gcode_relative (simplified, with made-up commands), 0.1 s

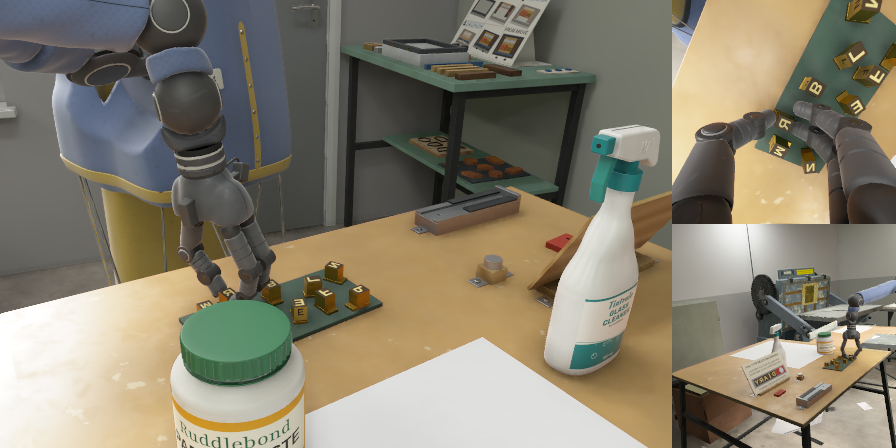R 576 -327 38, 3 14 -99, 96 26 7, 21, tips 0 -22 176, 15 21 178, -15 22 178. Base. Camera 1165 -745 456, -62 67 -41, 72 69 2

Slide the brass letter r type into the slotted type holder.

G91 G1 X0.0 Y0.0 Z0.0 A0.0 B0.0 C0.0 S18.8
M100 (thumb) 0.0 2.9 -1.5
M100 (index) 0.0 -2.0 -1.0
M100 (middle) 0.0 -1.9 -1.0
